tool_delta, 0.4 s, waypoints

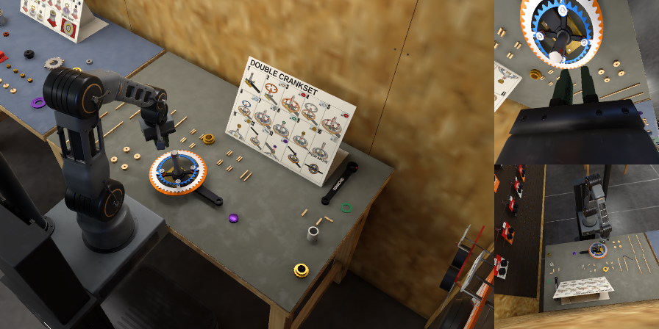R -273 1092 977, 1 100 -1, -90 1 -43, 18. Base. Camera 1273, 0 78 63, 100 0 0

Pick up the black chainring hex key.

R433500530500499420500 B500500500
